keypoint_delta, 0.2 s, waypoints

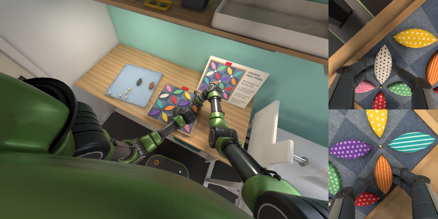R 243 847 464, -3 99 10, 95 0 32, 33, tips 0 -25 145, 12 25 146, -12 25 146. L 86 846 343, -10 99 -4, -32 0 95, 33, tips 0 25 145, 12 -25 146, -12 -25 146. Base. Camera 882, 0 89 46, 100 0 0

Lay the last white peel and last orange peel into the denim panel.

R500501500515500505487500495t500503499i500497499m500497499 L500501500505499486496499513t500497499i500503499m500502499 B500500500
